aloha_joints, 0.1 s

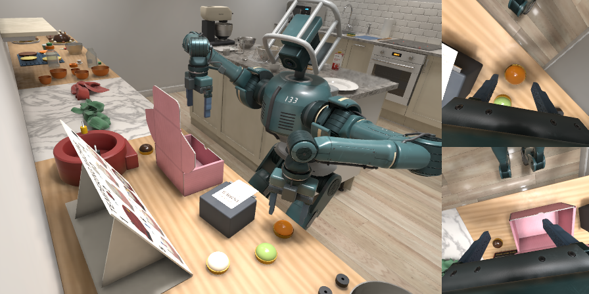R joints 129 32 -100 99 -56 96 -114, 400 -114 1080, 0 0 -100, 0 100 0, 110. L joints 128 71 -120 112 -77 91 -113, 399 350 943, 1 -1 -100, -50 87 -1, 70. Torso joints 298. Base. Camera 896 729 1476, -51 -71 -49, -83 56 4
[2.238, 1.247, -2.096, 1.947, -1.344, 1.592, -1.971, 0.64, 2.256, 0.562, -1.743, 1.726, -0.972, 1.683, -1.994, 1.00, 0.298, 0.000, 0.000, 0.000]

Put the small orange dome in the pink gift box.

[2.192, 1.260, -2.110, 1.962, -1.383, 1.544, -1.969, 0.61, 2.256, 0.562, -1.743, 1.726, -0.972, 1.683, -1.994, 1.00, 0.298, 0.000, 0.000, 0.000]
